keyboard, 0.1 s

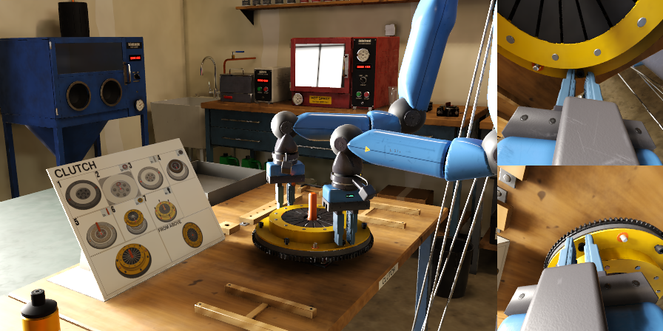R 94 441 1383, 0 100 0, 99 0 15, 18. L 212 440 1138, 0 100 0, 99 0 16, 18. Base. Camera 1343, 0 23 97, 100 1 0

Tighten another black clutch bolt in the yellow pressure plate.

R> a1 s1 q13 L> d1 r1 w1 q13
